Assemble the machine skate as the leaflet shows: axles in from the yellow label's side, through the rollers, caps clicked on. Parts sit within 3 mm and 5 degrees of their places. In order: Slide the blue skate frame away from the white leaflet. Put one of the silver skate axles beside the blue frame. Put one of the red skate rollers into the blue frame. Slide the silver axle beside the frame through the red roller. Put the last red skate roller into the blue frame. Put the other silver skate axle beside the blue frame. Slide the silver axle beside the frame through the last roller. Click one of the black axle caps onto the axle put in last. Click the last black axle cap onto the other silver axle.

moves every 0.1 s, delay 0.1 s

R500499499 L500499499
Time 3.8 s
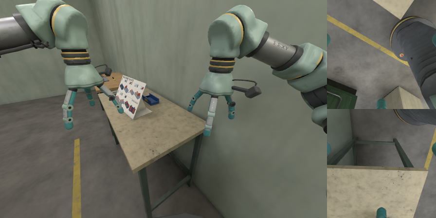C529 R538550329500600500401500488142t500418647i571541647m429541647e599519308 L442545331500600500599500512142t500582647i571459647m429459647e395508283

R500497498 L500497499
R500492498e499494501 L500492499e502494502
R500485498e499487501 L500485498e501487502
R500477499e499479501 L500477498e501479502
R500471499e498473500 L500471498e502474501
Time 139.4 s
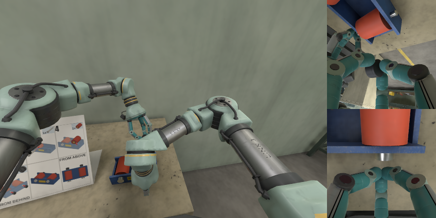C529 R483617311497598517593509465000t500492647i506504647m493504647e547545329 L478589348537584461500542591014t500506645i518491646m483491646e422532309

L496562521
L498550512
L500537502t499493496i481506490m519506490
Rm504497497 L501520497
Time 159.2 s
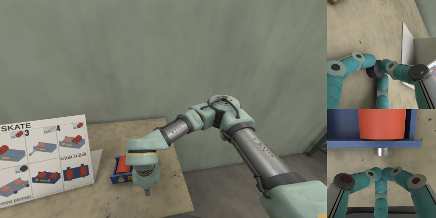C529 R485616311497598517593509464000t500493646i506505647m493504647e549544330 L302622278511542590505409542014t500506645i517492646m481491646e364593207

L506470499499500500500
L519462500496501499500
L535461500493501498500e509502472
L550462500490502497500e512504469
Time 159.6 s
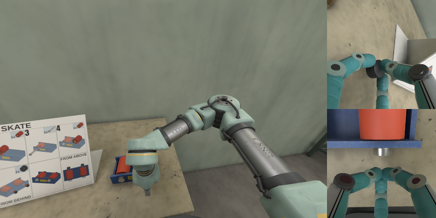C529 R485616311497598517593509464000t500493646i506505647m493504647e549544330 L304615278511544589505410543014t500506645i517492646m481491646e365592203

L561463500488503496500e512502471
L567464501486504496500e508496475
L570464502486504495500e504491481
L571465503485504495500e500487488
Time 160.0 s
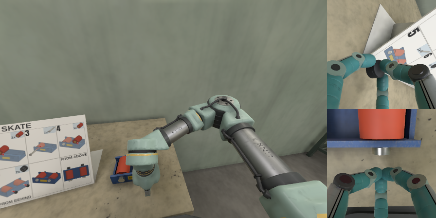C529 R485616311497598517593509464000t500493646i506505647m493504647e549545330 L326601278516557581502418557014t500506645i517492646m481491646e369592190

L572465504485504495500e496484495
L572467507485504496500e491480503
L573469510484504496500e487477510
L573472515484504497500i482507491m518507491e482473521
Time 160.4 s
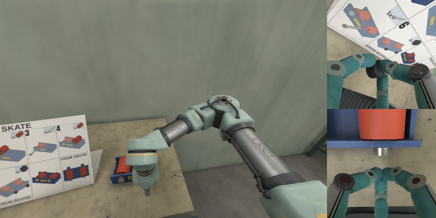C529 R485616311497598517593509464000t500493646i506505647m493504647e549544330 L351590280522570568501430571014t500506645i517492646m481491646e367586189

L573475519483504497500e479469529
L572479523483503497500e477463540
L572482527483502498500e477455549
L571485531483502499500e479447557
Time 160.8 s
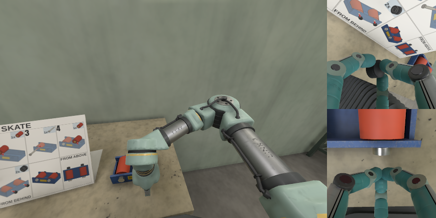C529 R485616311497598517593509464000t500493646i506505647m493504647e549544330 L373583286526580554502444583014t500506645i517491646m481491646e362578197

L570488534483502500500
L570491535483501500500
L570494536483501500500
L570496536484500501500
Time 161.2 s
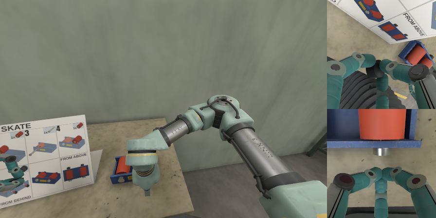C529 R485616311497598517593509464000t500493646i506505647m493504647e548544330 L400580298527590533503465594014t500506645i517491646m481491646e355551225

L570497536484500502500
L571499537484499503500e531445589
L571501537484499503500e542452590
L571504537484498503500
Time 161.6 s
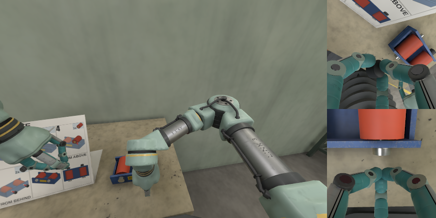C529 R485616310497598517593509464000t500493646i506505647m493504647e548544329 L421579309524596516504482598014t500506645i517492646m481491646e361535248

L570506537484498504500
L568510538484497505500
L564515542483497506500
L553525546481496507500
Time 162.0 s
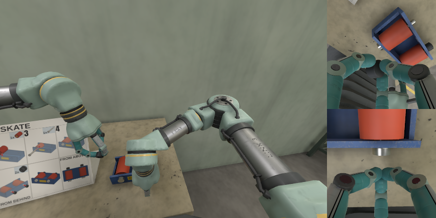C529 R484616310497598517593509464000t500493646i506505647m493504647e548544329 L445582322519598497502503600014t500506645i517492646m481491646e380523278

L537536551480495508500
R495492498500500501500 L515545552480494509500t500492496i481506491
R486481496499500504500 L494550550482494509500
R471475493499500507500 L480551542485495508500
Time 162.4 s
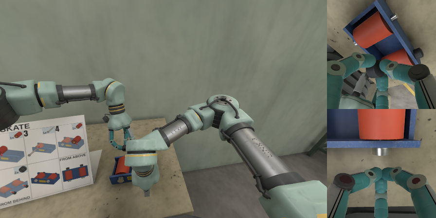C529 R484616310497598517593509464000t500493646i506505647m493504647e547544329 L458593339511596473495527596014t500506645i517491646m481491646e406527301

R457476490499500510500 L475548534488496507500
R447488488498500511500 L479543523491497505500
R446507488498500512500 L487536511
R455522493498500511500 L494526501499499502500
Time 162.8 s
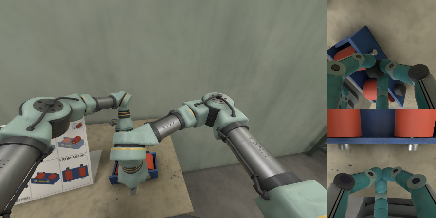C529 R471608307487598516592518464000t500493646i506505647m493504647e540543328 L452610351505590457487543589014t500506645i517491646m481491646e423541312

R470527500499500508500 L498514497
R485521505
R495512504
hold
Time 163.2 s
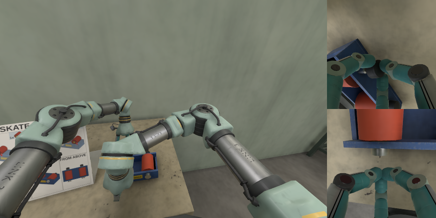C529 R458616306478597514590526464000t500493646i506505647m493504647e534552328 L450618352504590456485544589014t500506645i517491646m481491646e425546313

hold
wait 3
L500499498
L500499497m519506491
hold
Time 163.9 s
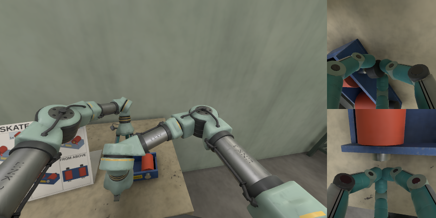C529 R457618307477596514589526464000t500493646i506505647m493504647e534553328 L450618352504590456485544589014t500506645i517491646m481491646e425546313

L500499497
hold
hold
hold
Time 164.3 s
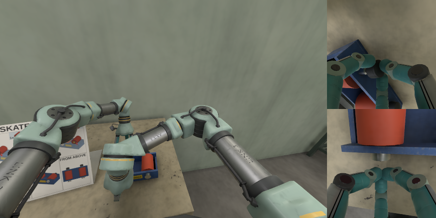C529 R457618307477596514589526464000t500493646i506505647m493504647e534553328 L450618352504590456485544589014t500506645i517491646m481491646e424546313

R500499502 L501499495501500500500
R500499505 L501498491503501500500
R499499506 L501498489
R499498506 L501498489
R500498504 L502499490
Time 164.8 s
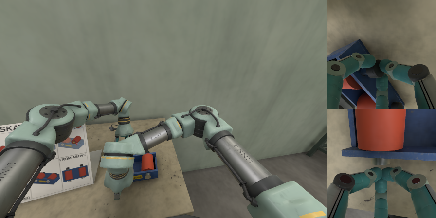C529 R457618309477596514589526464000t500493646i506505647m493504647e534553328 L450618350503591458486542590014t500505645i517491646m481491646e420545312

R501498503 L502498490
R501499502 L503498490
L503499489
R500499502t500505497i493494496m508496496 L502499489
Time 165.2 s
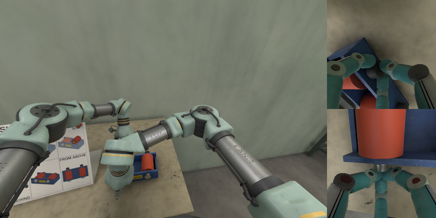C529 R457618310477596514589526464000t500493646i506505647m493504647e534553328 L450618347503591458486542590014t500506645i516491646m481491646e417544311

R500499504t500507496i490492494m511494494 L502499490
R500499506t500507497i491493495m510495495 L502499489
R500499508500500501500t500507496i489492493m512494493 L502500488
R500499509t500508496i488490492m514492492 L502500488
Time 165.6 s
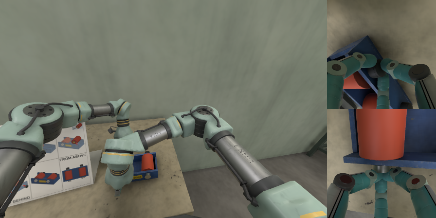C529 R457618310477597513590526464000t500494646i505505647m493504647e534553328 L450617345503591460486540590014t500508646i516493646m481493646e415543310

Rt500510495i486489490m516491490 L503501489t500487493i484506492m517504493
R500499506t500510495i485488489m517490489 L502501491
R501499503t500511494i483487488m519489488 L502502494
R501499499 L501502498
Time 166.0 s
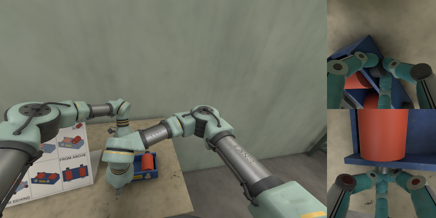C529 R456618311477596513590526465000t500496645i504507647m493505647e535554328 L450617345503592460486540591015t500510647i516495645m481496645e414542309

R502499496 L501502501
R502499492 L500501502
R503499489 L500501502t500489494m517506492
R502499490t500511494i485489489m517490489 L500500501
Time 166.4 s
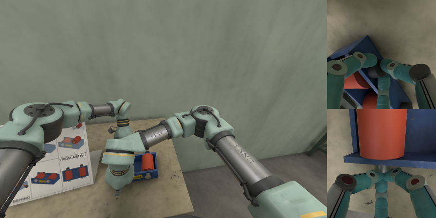C529 R457618310477596514589527464000t500495646i504505647m493504647e535553328 L451617346504591459486541590014t500506645i516493646m481492646e416543310

Rt500512493i483488488m518490488
Lt500492496i483508491m517509491
hold
hold
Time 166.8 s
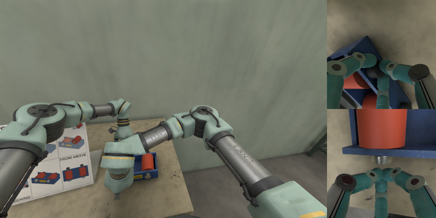C529 R457618308477596513589527464000t500495646i504505647m493503647e534554328 L450617346504591458486542590014t500505645i516493646m481492646e417544311

L500500500
R502496497t500510495i486489490m516491490 Lt500495497i488505494m511506494
R508489493t500499498i496496495m505498495 L500500499t500499499i497501499m503502499
R516479489t500484500i512505499m490507499 Lt500501500i501500500m499500500
R528467488t500479500i521511500m482512500 L501500498t500503500i502500500m498499500
R537458489t500480501m482512501 L501497499t500504500i503499500m498499500
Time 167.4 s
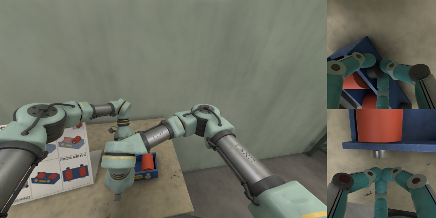C529 R459615306477596513589527464002t500490646i506505645m492504646e536551328 L450617346504591458486542590016t500506645i517491646m479491647e417543311

R542454490m488507501 L501487504t500507501i504497500m496498500
R540456490t500496500 L500474509t500519501i510493500m489492500
R533464491i501500500m499500500 L500456509t500518501i507494500m493493500
R524474494 L501443504i503497500m498496500
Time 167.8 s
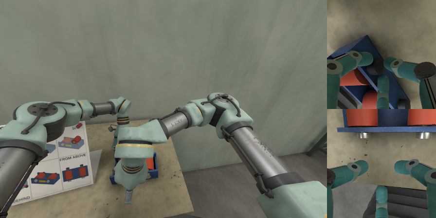C529 R472600303476596514589527464043t500470647i525515647m475515647e547541328 L450614348503591458486542590031t500516646i522489646m474488647e418542310

R513485496 L502433498m503500500
R506493498500500499500 L501434494m504502500
R501498498 L501444494t500501500
L501459495m502501500
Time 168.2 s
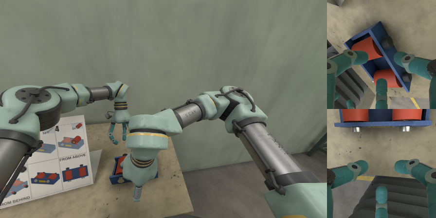C529 R478593301476596514589527464043t500470646i525515647m475515647e552536327 L450593349503591459486541590043t500528646i526485646m473485647e421529308

L501477496
hold
hold
hold
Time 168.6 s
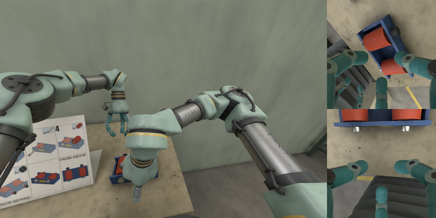C529 R478594301477596514589526464043t500470646i525515647m475515647e552536328 L450583348503591459486541590042t500529646i526486646m475486647e422523306

hold
hold
hold
hold
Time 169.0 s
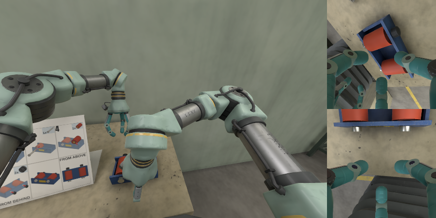C529 R478594301477596514589526464043t500470646i525515647m475515647e552536327 L450583348503591459486542590042t500529646i526486646m475486647e422523306

hold
hold
hold
hold
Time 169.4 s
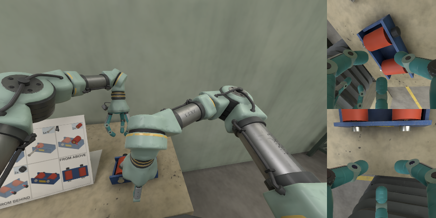C529 R478594301477596514589526464043t500470646i525515647m475515647e552536327 L450583348503591458486542590042t500529646i526486646m475486647e422523306

done
